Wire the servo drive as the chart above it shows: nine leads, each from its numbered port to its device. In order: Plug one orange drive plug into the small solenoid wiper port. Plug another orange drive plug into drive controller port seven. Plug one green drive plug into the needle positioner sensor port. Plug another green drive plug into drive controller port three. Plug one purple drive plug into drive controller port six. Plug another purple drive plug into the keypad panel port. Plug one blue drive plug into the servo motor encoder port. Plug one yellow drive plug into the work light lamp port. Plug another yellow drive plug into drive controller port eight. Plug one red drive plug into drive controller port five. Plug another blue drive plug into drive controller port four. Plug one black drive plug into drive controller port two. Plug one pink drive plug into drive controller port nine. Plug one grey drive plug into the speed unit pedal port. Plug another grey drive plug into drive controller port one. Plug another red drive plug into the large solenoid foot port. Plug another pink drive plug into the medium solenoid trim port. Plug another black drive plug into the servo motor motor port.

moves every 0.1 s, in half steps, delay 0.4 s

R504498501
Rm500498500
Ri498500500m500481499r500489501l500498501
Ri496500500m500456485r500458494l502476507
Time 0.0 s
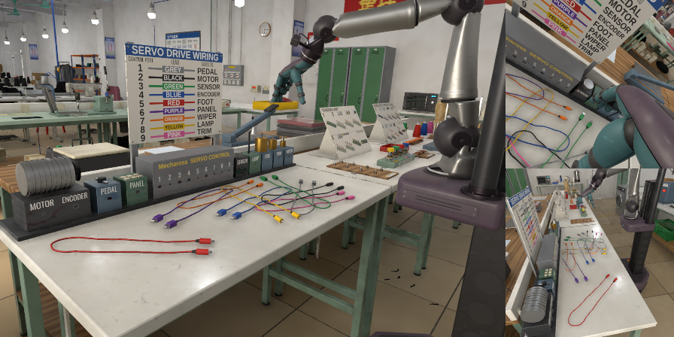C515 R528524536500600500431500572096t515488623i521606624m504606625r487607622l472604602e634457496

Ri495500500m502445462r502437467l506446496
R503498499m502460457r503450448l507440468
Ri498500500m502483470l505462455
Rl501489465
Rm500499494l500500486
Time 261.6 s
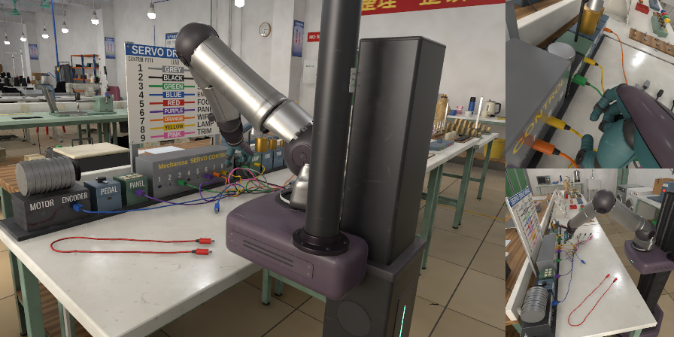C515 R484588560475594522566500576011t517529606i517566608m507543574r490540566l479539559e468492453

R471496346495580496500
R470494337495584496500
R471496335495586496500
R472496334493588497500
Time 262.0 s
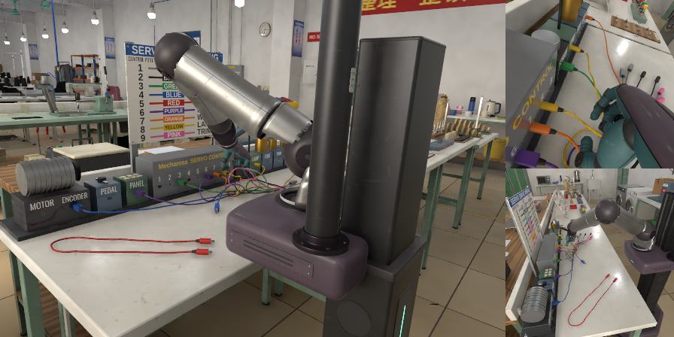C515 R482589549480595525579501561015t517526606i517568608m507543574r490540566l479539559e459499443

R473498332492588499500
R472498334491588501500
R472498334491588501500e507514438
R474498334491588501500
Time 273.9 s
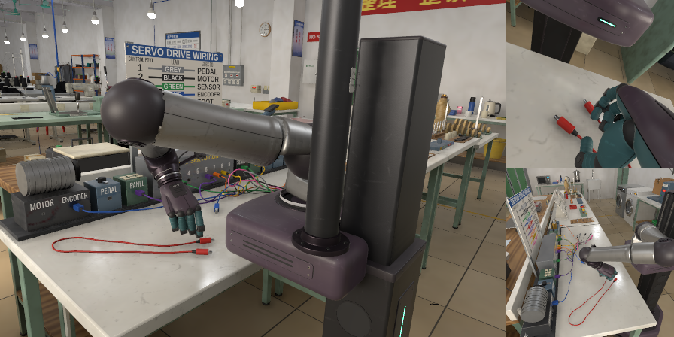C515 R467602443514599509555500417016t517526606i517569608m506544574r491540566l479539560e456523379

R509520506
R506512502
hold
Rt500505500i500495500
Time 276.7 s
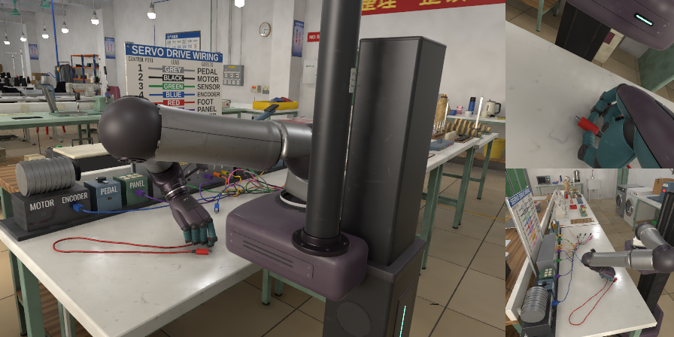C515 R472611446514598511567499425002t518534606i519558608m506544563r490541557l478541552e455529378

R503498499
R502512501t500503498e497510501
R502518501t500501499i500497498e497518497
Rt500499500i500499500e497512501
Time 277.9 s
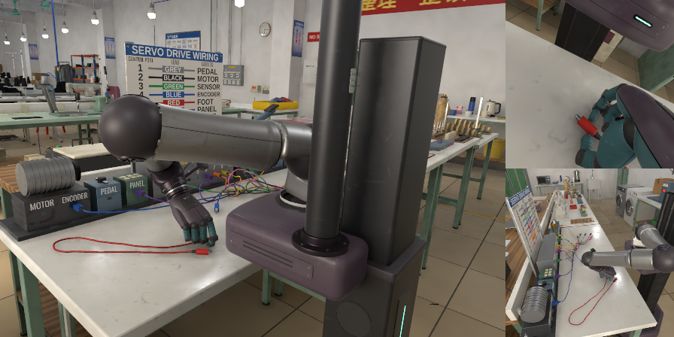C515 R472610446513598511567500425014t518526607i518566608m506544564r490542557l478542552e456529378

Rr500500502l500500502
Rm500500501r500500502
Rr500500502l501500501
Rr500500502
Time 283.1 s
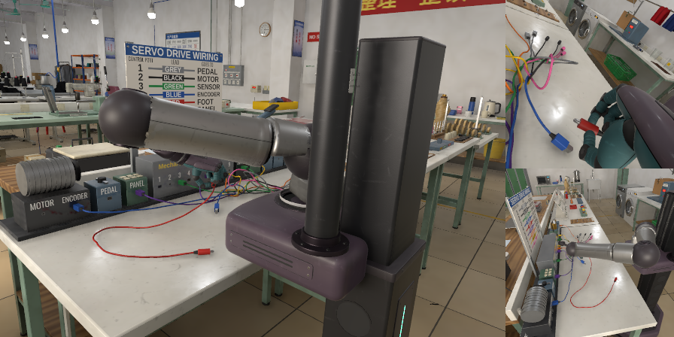C515 R473589500523594523594472520001t516535605i519557608m506545563r490542556l478541551e449527395

R505540573510458491500
R506530545509472495500
R504518523
hold
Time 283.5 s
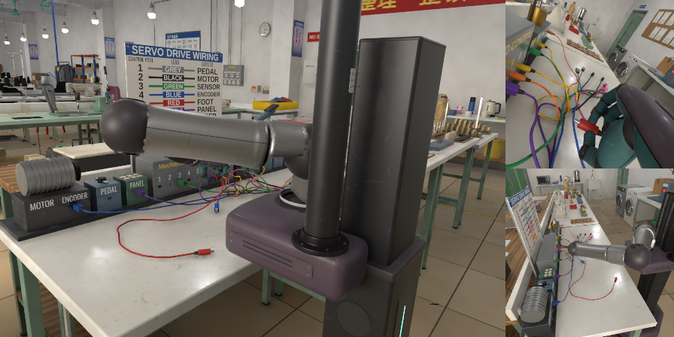C515 R474591524520590538574460555001t516535605i519557608m506545563r490542556l478541551e446533402

hold
hold
Rt503517491i503483490r500501499
hold
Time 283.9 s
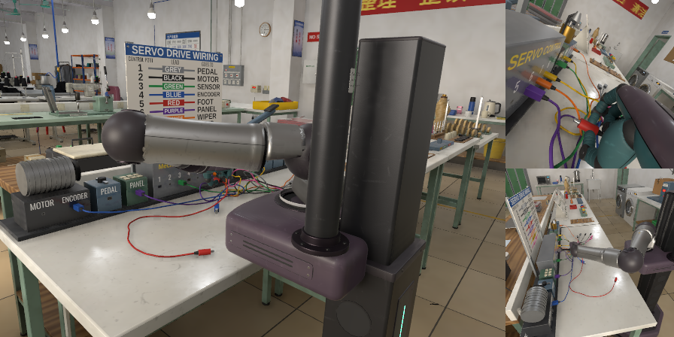C515 R474595532517588545563456564001t516535605i519557608m506545563r490542556l478541551e445537405

R501498503
R490484515498496499500i503483489
R474472528496494499500
R460472542496492499500
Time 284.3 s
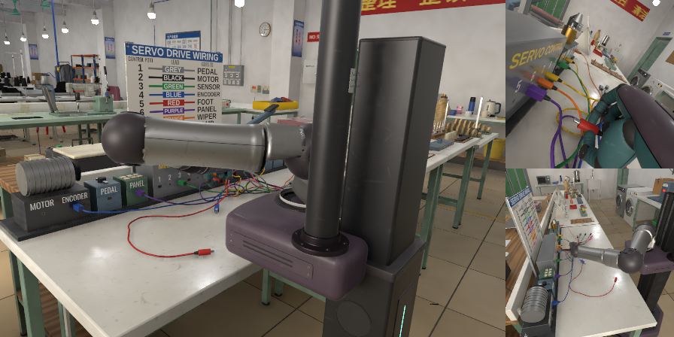C515 R474596532516588545563456564001t516535606i519557608m506545563r490543556l478541551e445538405

R450480549
R448492550499496497500
R449504546
R462518535
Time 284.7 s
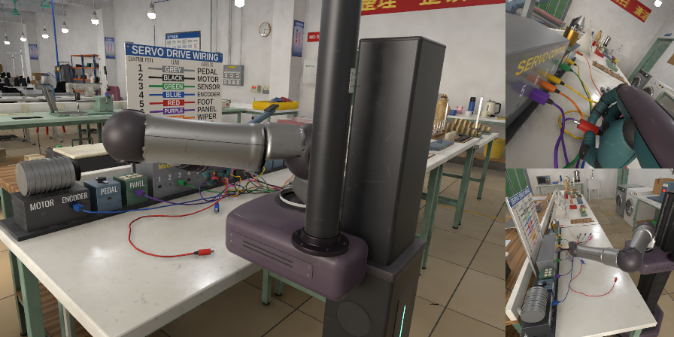C515 R472594534516588544562456565001t516535606i519556608m506545563r490543556l478541551e445536406

R479528520
R492536510
R499536504
R501526503
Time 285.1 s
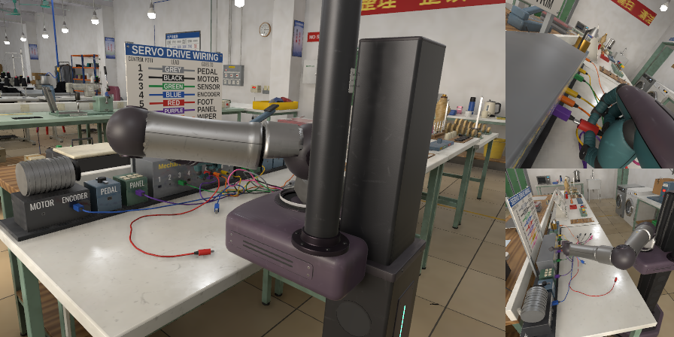C515 R463592542516588544559456567001t516535606i518556608m506545563r490543556l478541551e444537414

hold
R499504504499500502500
R495500507
R493498508
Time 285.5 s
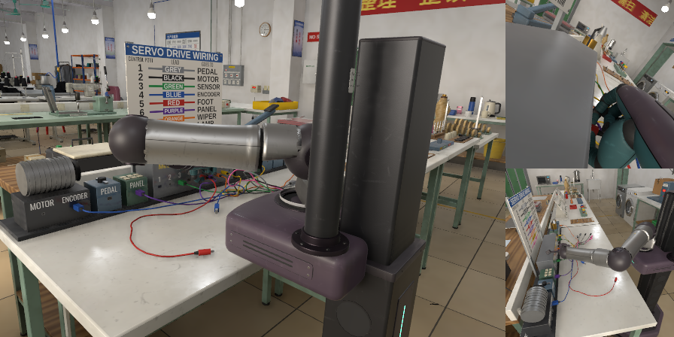C515 R461598544516588544559456567001t516535606i518556608m506545563r490543556l478541551e443541416

R493498508
R493498508
R493500508
hold
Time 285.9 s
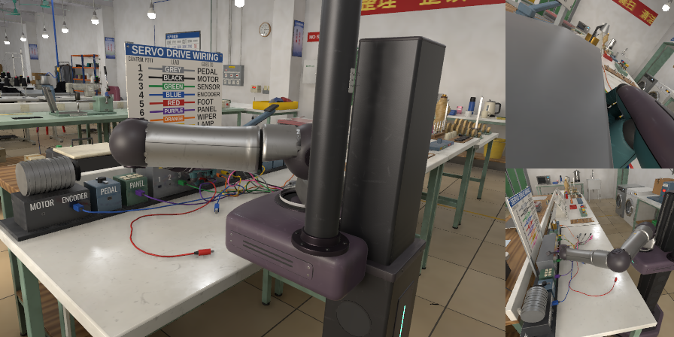C515 R460599545516588544560456567001t516535606i518556608m506545563r490543556l478541551e443542417

R496500505
hold
hold
hold
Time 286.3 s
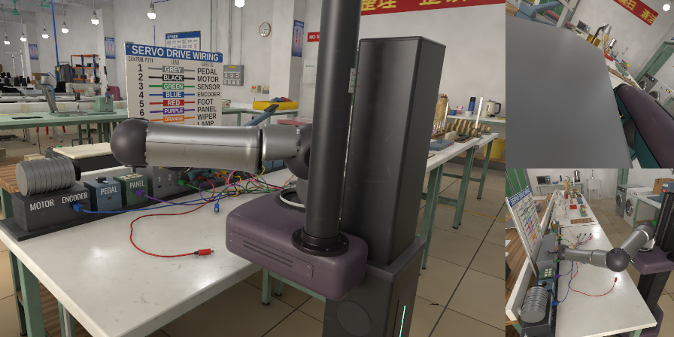C515 R459599546516589544560456567001t516535606i518557608m506545563r490543556l478541551e443542418

Rt505521488i505480486
Rt505522487i505479485
hold
hold
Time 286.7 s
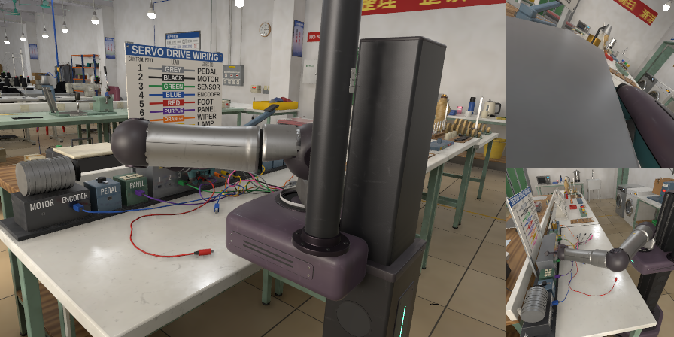C515 R459599546516589544560456567001t515535606i518557608m506545563r490543556l478541551e443542418

R493498501502502501500
R488498502501506503500
R486498503503506503500
R485498505503506503500
R483498506
R483498506501502503500
R482500508
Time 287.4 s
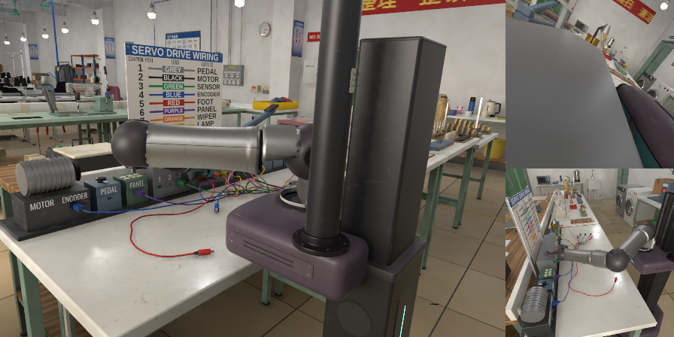C515 R458599546516588544562456565001t515535605i518557608m506545563r490543556l478541551e443543418

R481500510500500500500
R481500510
hold
hold
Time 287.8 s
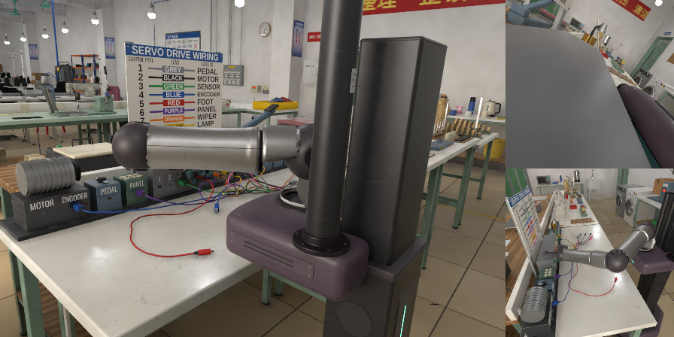C515 R457598546517588545564456563000t514536605i518557608m506545563r490543556l478541551e443544419

hold
R492500503500496500500
R498500499
R505500498498494499500
R508500497
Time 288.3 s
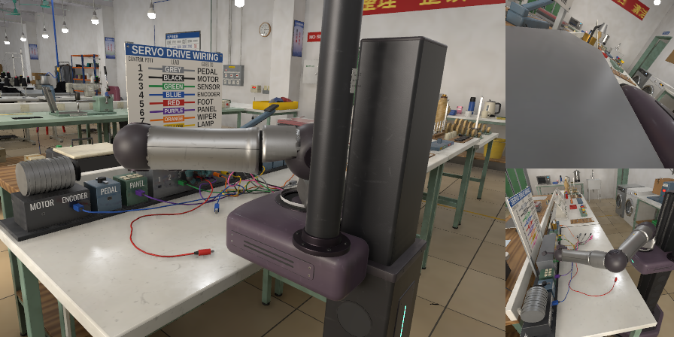C515 R457599547517588544565456562000t514536605i518557608m506545563r490543556l478541551e443544420

R508500497498496499500
hold
hold
hold
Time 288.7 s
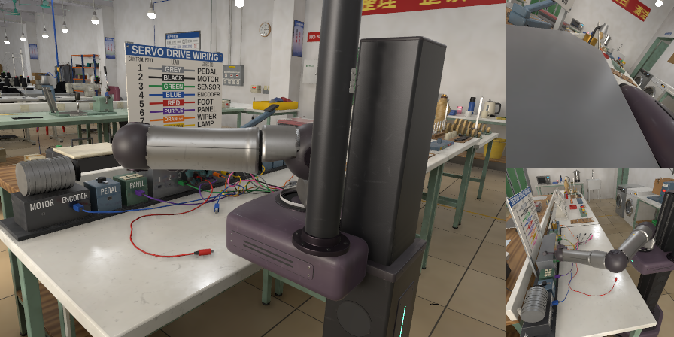C515 R457599547516588545563456564001t515535605i518557608m506545563r490543556l478541551e443544419

R504500500
R502500501t504517491i504483489
Rt501506497i501493497
Rt500499500i500501500
Rt500497500i500503500
R504500501t500495500i500504499
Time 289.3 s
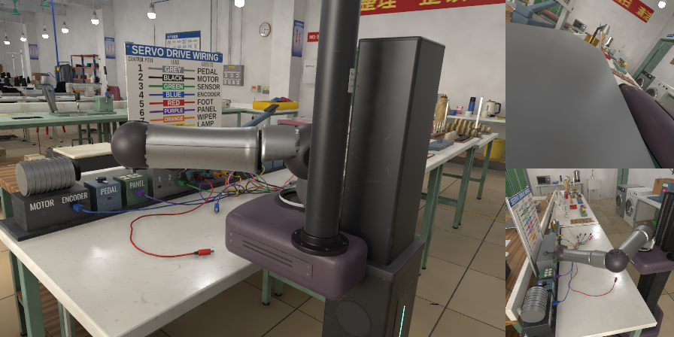C515 R457599547516588544562456565001t516535606i518557608m506545563r490543556l478541551e443543419

Rt500492502i499508499m500499505r500498504l500499502
Rt501494500i499506499m500498507r500499504l500498505
Rt501499500i499503500m500498507r500498507l500499504
R503496499t501502499m500500506
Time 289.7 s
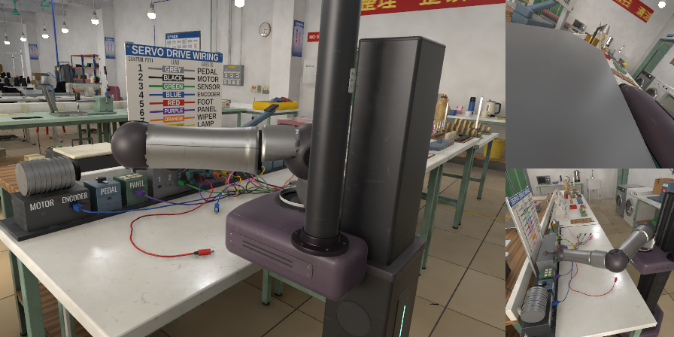C515 R457599547516588544562456565004t516533606i518559609m506545563r490543556l478541551e443543419

R505480498i500499500m500500505r500500503l500500502
R511462494499500504500r500500502
R520454487491498518500r500500502
R533456481481494531500r500500502l501500502
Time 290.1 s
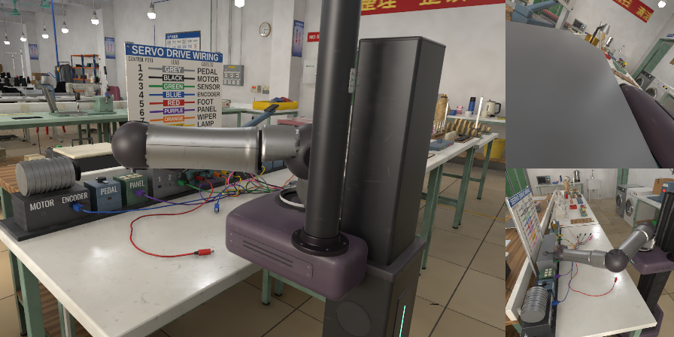C515 R457599547516588544562456565012t517527606i517566608m506543570r490541562l478540555e443543419

R544462477473492547500r500500502
R548468476470490555500
R542474476473490552500l500499501
R534478479479490541500
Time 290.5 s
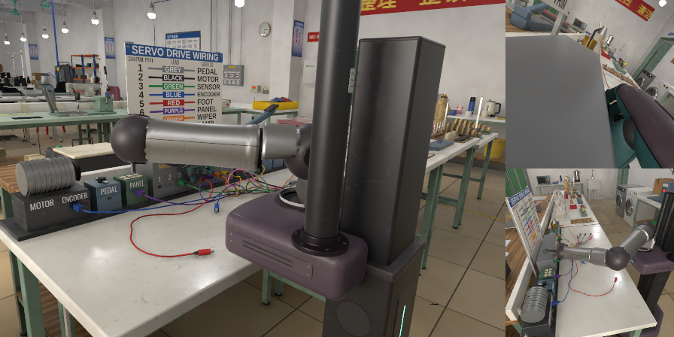C515 R459594545512590542564461566011t517529606i517565608m507543574r490541565l478540557e444532419

R520484487487492527500
hold
hold
R503498499
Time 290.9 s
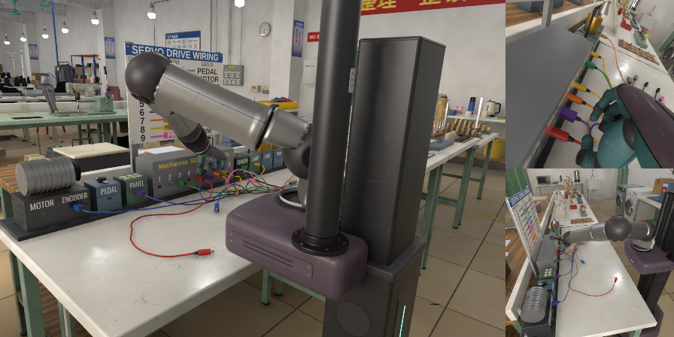C515 R465589541483595527567491573011t517529606i517565608m507543574r490541566l479539559e455500428

hold
hold
hold
hold
